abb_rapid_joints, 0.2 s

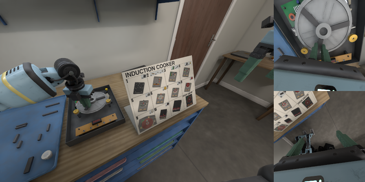R joints 24 128 17 103 130 -92 21, 402 -420 1155, 0 0 -100, 0 -100 0, 110. L joints 113 38 -80 92 -94 97 -138, 555 211 935, 1 0 -100, -18 -98 0, 13. Torso joints 394. Base. Camera 203 -11 1307, 75 -10 -65, -13 -99 0
T_ROB_R: MoveAbsJ [24.3,127.9,17.3,103.4,129.6,-91.7,21.2], vmax, fine, tool0;
T_ROB_R: g_MoveTo 110.0;
T_ROB_L: MoveAbsJ [113.0,38.4,-80.1,91.6,-93.8,96.7,-137.8], vmax, fine, tool0;
T_ROB_L: g_MoveTo 12.9;
Set_torso [394.1];
Set_base [0.0,0.0,0.0];

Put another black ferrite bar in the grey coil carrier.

T_ROB_L: MoveAbsJ [112.6,38.4,-80.3,91.5,-94.2,96.2,-137.9], vmax, fine, tool0;
T_ROB_L: g_MoveTo 0.0;
